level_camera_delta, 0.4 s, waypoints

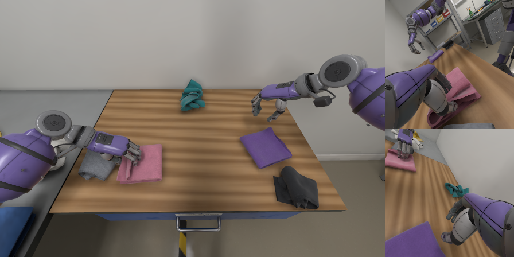R 241 373 373, -1 100 1, -77 -1 63, 31, tips 15 24 124, 21 70 125, 4 70 125, -12 71 122. L -216 469 245, 17 99 0, -99 17 -2, 27, tips 15 -27 124, 21 -69 126, 4 -68 125, -12 -65 122. Base. Head 0 50. Camera 1301, 0 77 64, 100 0 0

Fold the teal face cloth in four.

R500500500500499500501t500500500i500500500r500500500 L494498500500500501504t500503501i500499499m500499500r500495500 B499500500 E500499
